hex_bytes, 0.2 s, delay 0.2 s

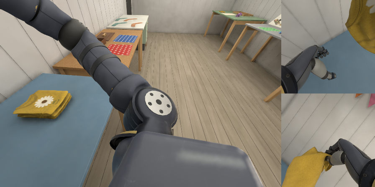R -523 -53 110, -68 71 -18, -68 -70 -19, 0, tips 15 39 125, 23 54 127, 3 53 128, -13 47 122, -28 49 109. L -540 230 -96, 6 97 24, 98 -1 -21, 75, tips 15 -2 125, 21 -92 125, 4 -92 126, -12 -92 122, -27 -90 109. Base. Head -80 45. Camera 508, 0 71 71, 100 0 0

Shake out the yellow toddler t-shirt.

800800800800800800FFF800800800800800800800800800800800800800800800800800800800800800387800800800800800800800800800800800800800800800800800857800800
